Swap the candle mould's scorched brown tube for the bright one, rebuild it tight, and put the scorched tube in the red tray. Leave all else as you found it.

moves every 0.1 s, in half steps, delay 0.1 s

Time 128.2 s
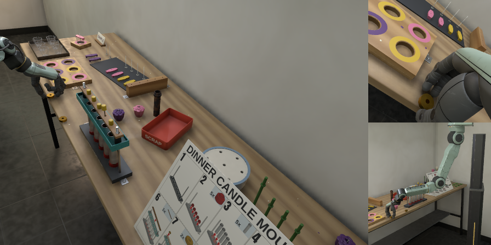C538 R369666494500600500582500557033t520530649i531582650m508583650r487548580e349591389

R500500500t500504500i500494500m500494500
Rt500504500i500494500m500494500
Rt500505500i500494500m500494500
Rt499500500i500494500m500499500
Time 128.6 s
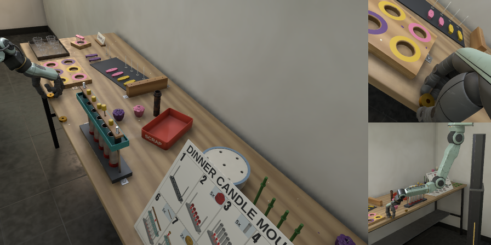C538 R369666494500600500582500557023t520534649i531575650m508576651r487548580e349591389

Rt500502499i499498499m500498499
R500498500t500510497i499497498m500495497r500500498
R502478499t502518496i499495498m499492497r500500496
R505456496t501516496i499494498
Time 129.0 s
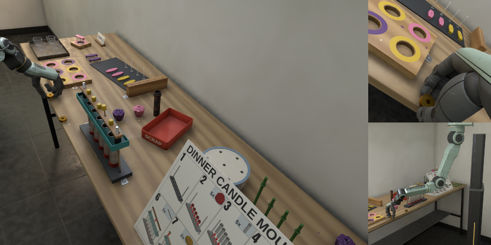C538 R369666494500600500582500557021t520534649i531573650m508575650r487548579e349591389

R521440480501498502500r500500496
R539434464501496502500t501515496i499493498m500491496r500500497
R553430451500496500500t501517496i499492498m500490496r500500497
R561430444500494500500t501519495i498491498m500489496r500501497
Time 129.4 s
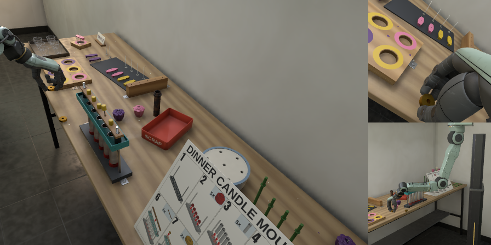C538 R375652489500600501581500558020t520535649i531573650m508575650r487548574e351594383

R563432443500494500500t501520494i498491497r500501497
R563432443497494499500r500501497
R563430443497494499500m499489495r500501497
R563430443498494501500
